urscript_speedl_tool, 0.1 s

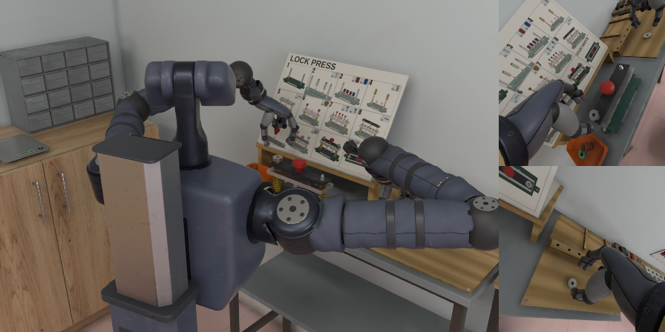R 349 673 1173, -1 100 1, 85 0 53, 46, tips 15 16 124, 23 77 126, 6 77 125, -10 40 66, -21 39 60. L 73 579 1431, 0 100 0, -97 0 -23, 49, tips 15 -15 125, 24 -79 125, 6 -79 125, -10 -40 66, -21 -39 60. Base. Camera 1561, -1 42 91, 100 1 0

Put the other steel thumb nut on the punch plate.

speedl(in_tool([-0.044, 0.012, 0.050, -0.02, -0.02, 0.04]), a=5) # right
rq_move(132) # right
set_thumb([0.000, 0.000, 0.000]) # right
set_index([0.000, 0.000, 0.000]) # right
set_middle([0.000, 0.000, 0.000]) # right
set_ring([0.000, 0.000, 0.000]) # right
set_little([0.000, 0.000, 0.000]) # right
speedl(in_tool([0.000, 0.000, 0.000, 0.00, 0.00, 0.00]), a=5) # left
rq_move(124) # left
set_thumb([0.000, 0.000, 0.000]) # left
set_index([0.000, 0.000, 0.000]) # left
set_middle([0.000, 0.000, 0.000]) # left
set_ring([0.000, 0.000, 0.000]) # left
set_little([0.000, 0.000, 0.000]) # left
set_base([0.000, 0.000, 0.00])
